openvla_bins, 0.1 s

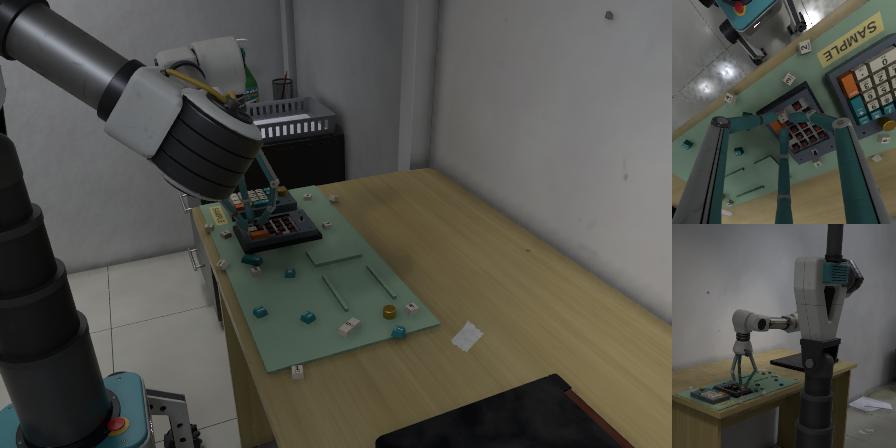R -158 -8 1038, 12 90 41, 66 -39 65, 20, tips 0 -18 200, 13 7 199, -14 8 199. Base. Camera 528, -2 -88 -47

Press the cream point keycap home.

129 128 127 130 124 132 17 128 131 128 127 127 128 129 127 128 128 128 128
